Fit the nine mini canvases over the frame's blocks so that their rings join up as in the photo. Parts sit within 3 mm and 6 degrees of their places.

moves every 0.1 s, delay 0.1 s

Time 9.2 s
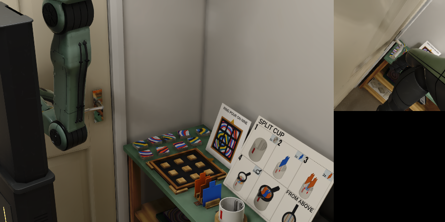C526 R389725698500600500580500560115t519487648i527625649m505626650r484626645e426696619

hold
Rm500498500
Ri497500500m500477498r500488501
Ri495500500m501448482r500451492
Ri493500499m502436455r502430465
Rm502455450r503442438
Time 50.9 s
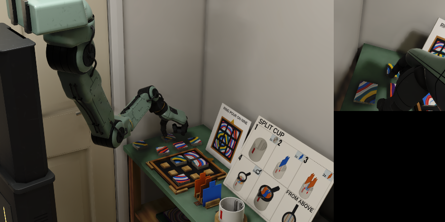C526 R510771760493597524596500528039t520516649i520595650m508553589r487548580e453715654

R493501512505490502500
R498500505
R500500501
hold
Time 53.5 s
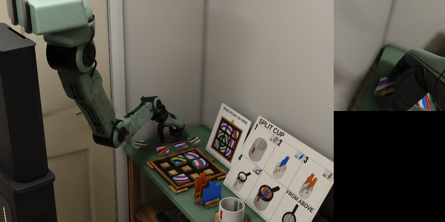C526 R507778766487595528591500541028t519523648i520587650m508553584r487549574e454715655

R500485497500498500500m500500496r500501497
R500484490500492500500m500500496r500501497
R500486480500483500500
R500489474500478501500m500500497r500501497
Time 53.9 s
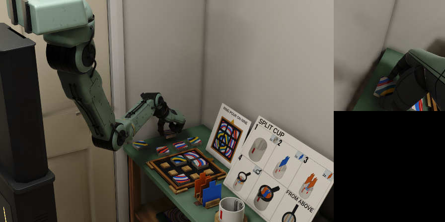C526 R507772761484595526585500553028t520523648i520587650m508553579r487550571e454717649

R500493473500477501500
R500497473500477501500m500501498r500501498
R499498473500476501500
R499498472500475500500m500501499r500501499
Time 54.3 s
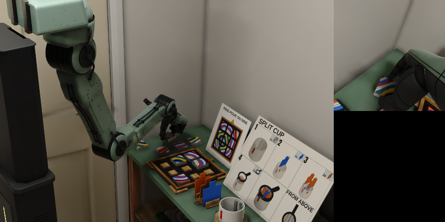C526 R506769748476595518561500579029t520523648i519587650m508554576r487551568e456720641

R499499470500474500500
R499499468500473501500
R499500467500471501500
R499502465500469501500
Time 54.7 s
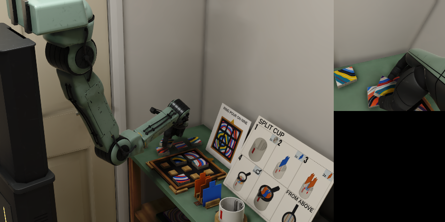C526 R505769734471595508523499597029t520523648i519587650m508554576r487551568e460720637

R498503463499467501500
R497504460499465501500
R497505457499462501500
R498504463499468501500
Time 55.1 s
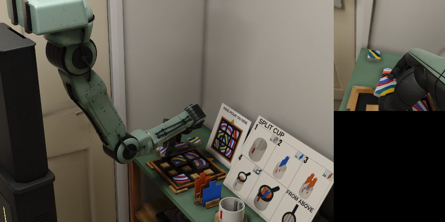C526 R504771715472596492470499595029t520523648i519587650m508554576r487551568e468718638

R499503476498479501500
R499502487498488501500
hold
R500500499
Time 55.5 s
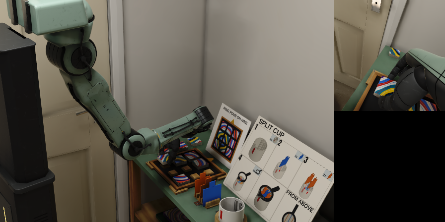C526 R504772708474595485451500587029t520523648i519587650m508554576r487551568e471716639

R499500500499500501500
hold
R500500500
R500503499
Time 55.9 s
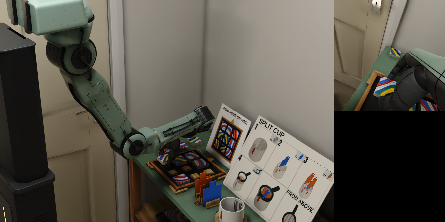C526 R504772708473595485451500587029t520523648i519587650m508554576r487551568e471716639

R500506499
R499507499
R499508499
R500508499
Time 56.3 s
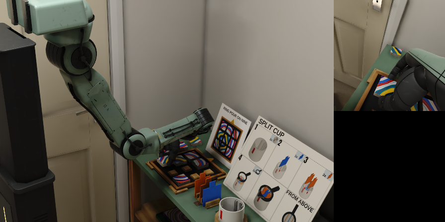C526 R503775708473595484451500587029t520523648i519587650m508554576r487551568e471716639

R500506500
hold
R500501500
hold
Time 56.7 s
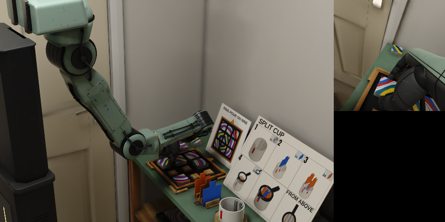C526 R504776708473595484451500587029t520523648i519587650m508554576r487551568e471716639

hold
Ri501491498
Rt501504499i501496499
R500501500t500499500i500500501
Ri500501500
hold
Rt500499500i500501500
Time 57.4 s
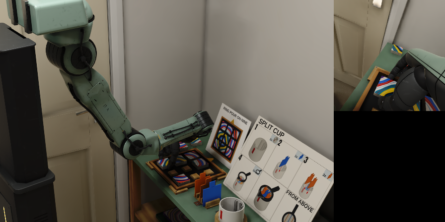C526 R504777708473595485451500587031t520521648i520588650m508554576r487551568e471716639

Rt500498500i500502500
R500499500t500495500i500507500m500500501r500499501
R500498500t500495500i500510500m500499506r500498506
R499496500t500497500i500510500m500500507r500497508
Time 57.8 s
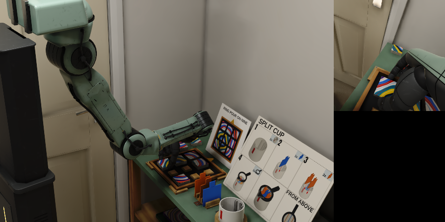C526 R504776708473595485451500587035t520518648i520590650m508554577r487551568e471716639

R499495501501499500500i500509500m500500507r500498508
R499492502501498499500i499507500m500500507r500499506
R499490503501496498500i500501500
R498489508503489496500i500497500m500499504
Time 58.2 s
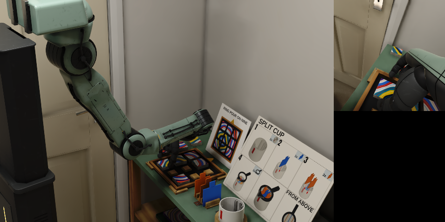C526 R503773708474595485449500586042t520516648i519600650m508553586r487548578e471716639

R497489515505481493500i500496500r500500501
R496491521508474490500i500497500
R494494524511469490500
R494497524513467491500
